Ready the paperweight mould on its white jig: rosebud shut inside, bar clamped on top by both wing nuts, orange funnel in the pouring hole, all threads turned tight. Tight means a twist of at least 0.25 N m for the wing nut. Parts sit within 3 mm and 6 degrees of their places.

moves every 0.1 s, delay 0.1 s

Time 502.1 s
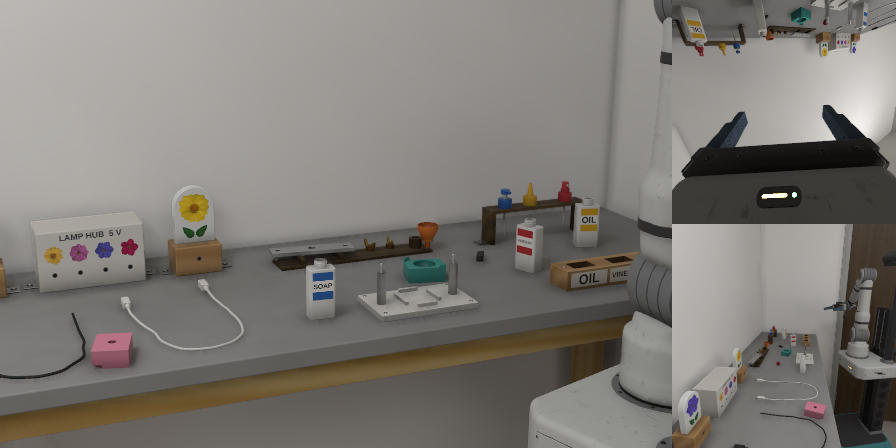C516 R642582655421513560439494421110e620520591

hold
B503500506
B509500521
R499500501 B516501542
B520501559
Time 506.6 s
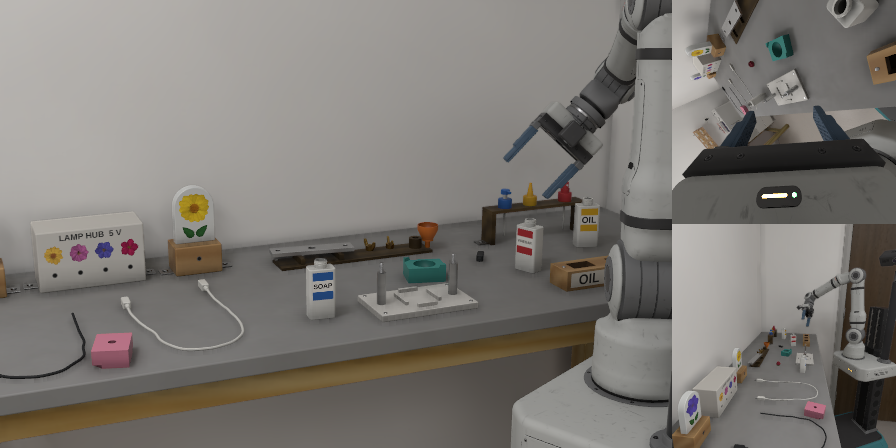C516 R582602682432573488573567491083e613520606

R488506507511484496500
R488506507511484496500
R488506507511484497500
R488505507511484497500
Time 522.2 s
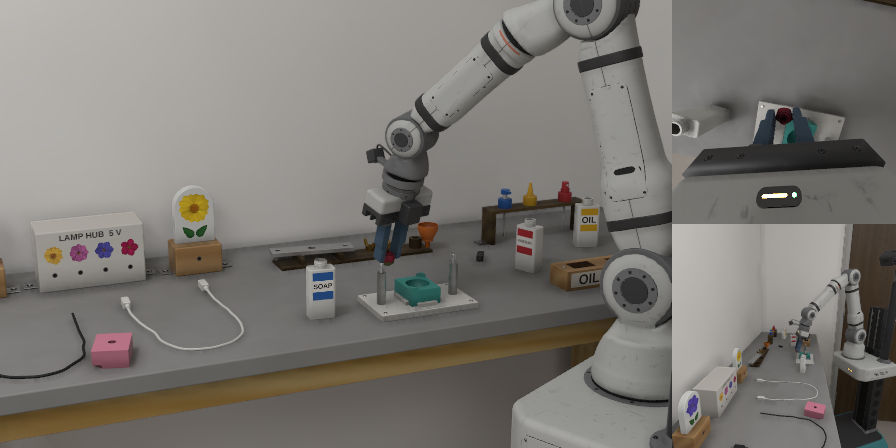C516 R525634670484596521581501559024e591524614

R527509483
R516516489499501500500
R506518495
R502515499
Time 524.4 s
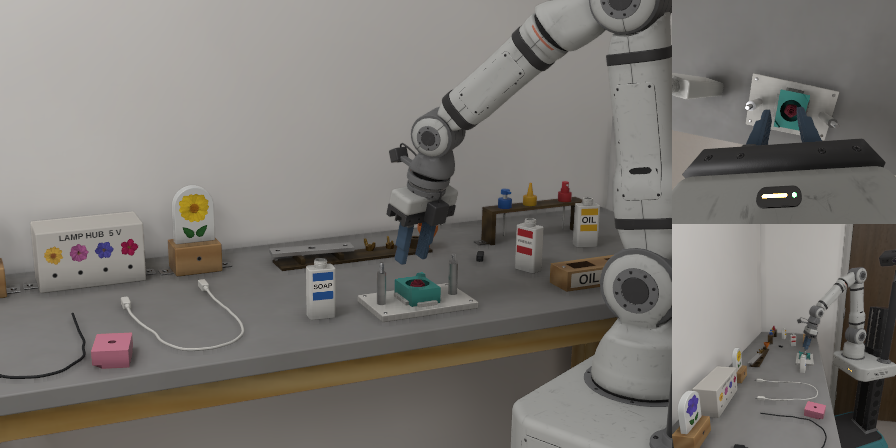C516 R531630661484596521579500561037e602521605

R452481476501487501540
R449489475501486501540
R448494474500486501533
R447497474500486501500
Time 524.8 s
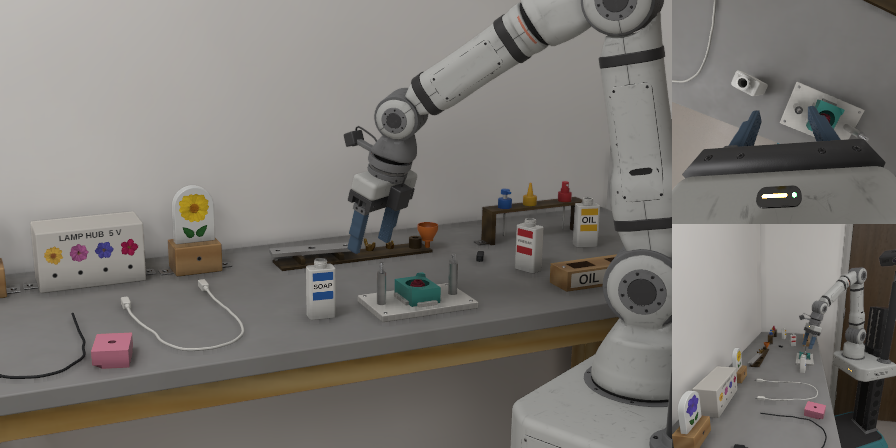C516 R512622651479596519566500575072e598521605

R447499473500486501500
R448500473501487502500
R448500473501487502500
R448501474500486502500
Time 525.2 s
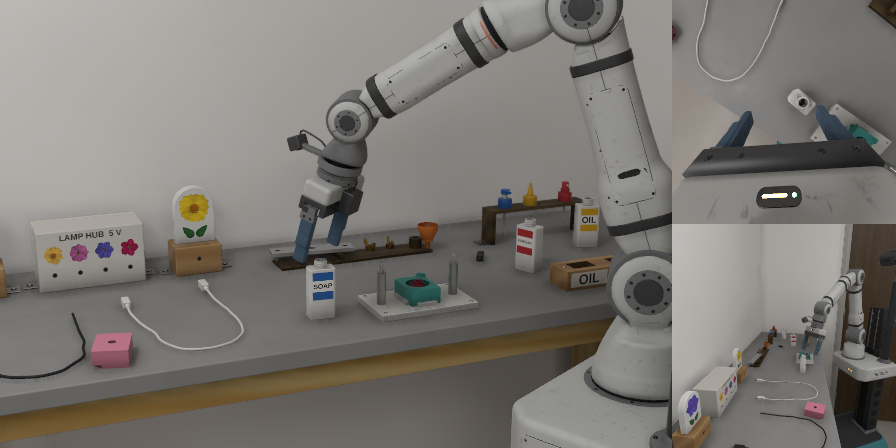C516 R490622640474595515551500586092e585524606

R448502474500486501500
R448502474500487502500
R448503473500487502500
R449505473500486502500
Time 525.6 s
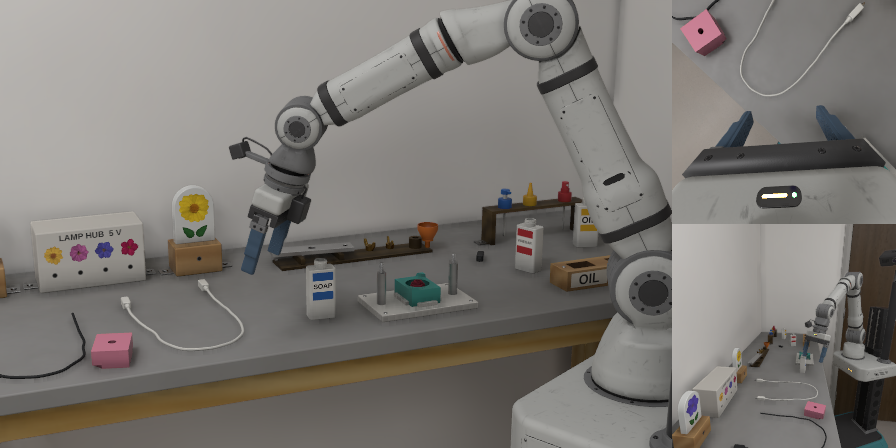C516 R469622629470595510533500594092e571530606

R449507474500486502500
R449509474501486502500
R449511474500487502500
R450513474500487502500
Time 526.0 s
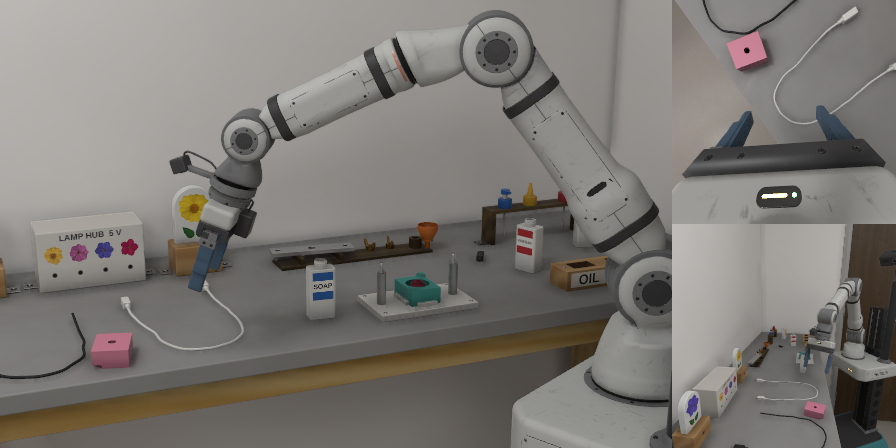C516 R448625618467594505514500599092e555538605

R450515475500487502500
R452517475500487502500
R458521479500489502500
R467525484500491501500
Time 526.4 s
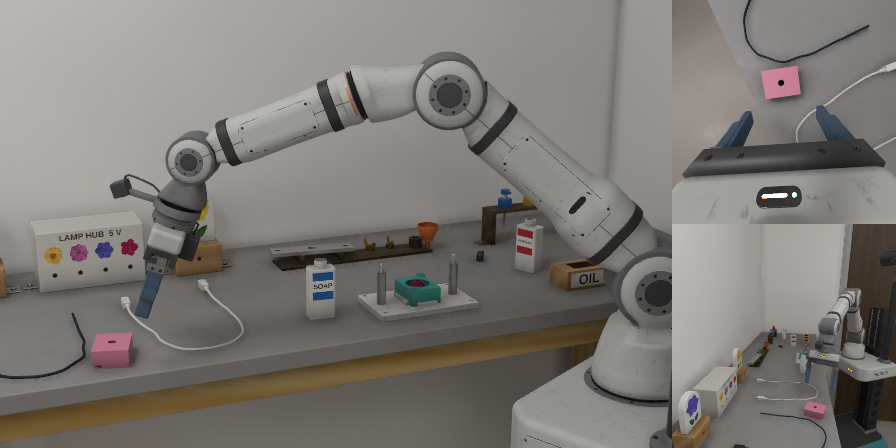C516 R427631607465594498495500600092e539552603

R479523491500495501500
R490517497
R497508500
hold
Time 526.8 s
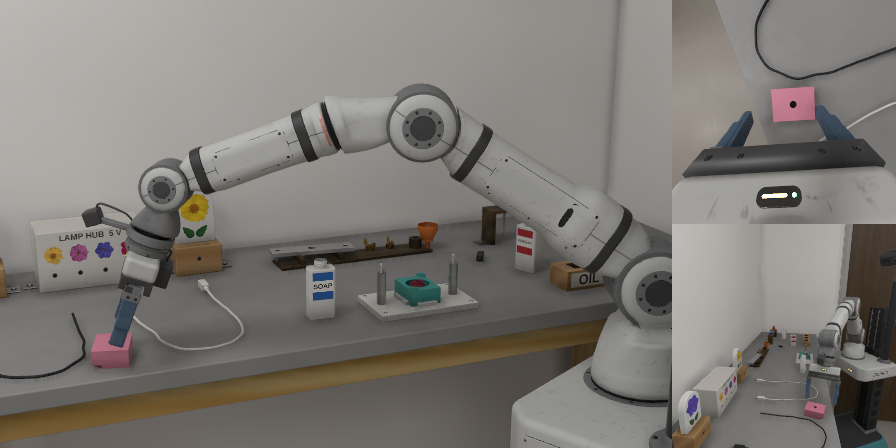C516 R420640604465593496489500599092e530563601

hold
hold
hold
hold
R499502504
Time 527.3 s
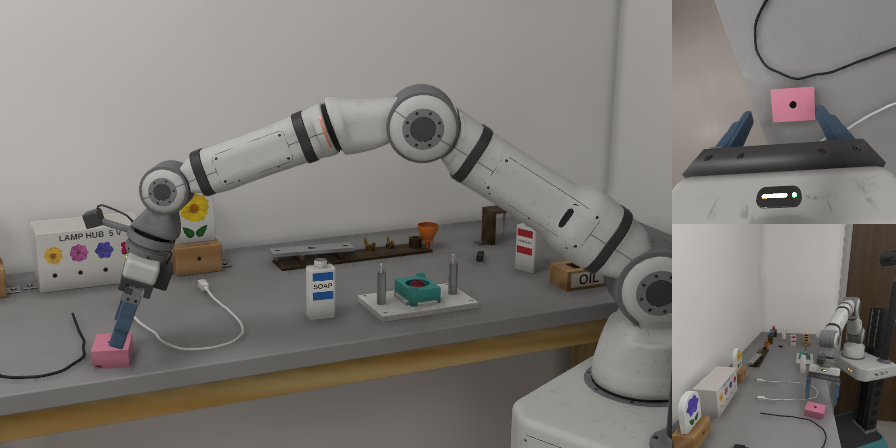C516 R419640604464593496489500599092e530564601

R497506508500501500500
R494513510
R492519507500501500500
R493519503
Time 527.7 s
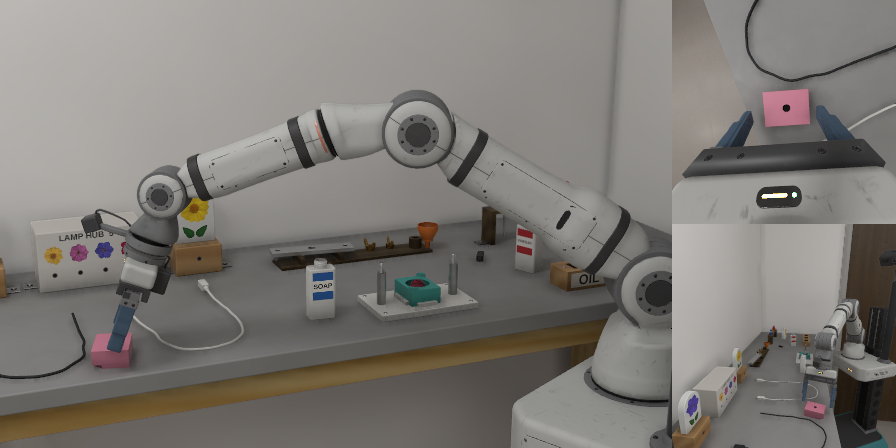C516 R418644607464593497490500600092e528566603

R495514501
R498507500
hold
hold
